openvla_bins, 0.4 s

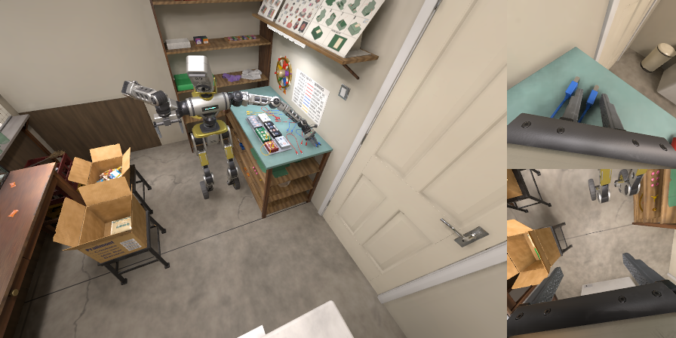R -466 -205 1114, -2 68 73, 92 -27 27, 110. L 525 -213 1660, 58 80 16, -63 56 -54, 32. Base. Camera 1882, 2 -68 -73

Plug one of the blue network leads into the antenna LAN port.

128 128 128 128 128 128 255 128 129 128 128 128 128 0 128 128 128
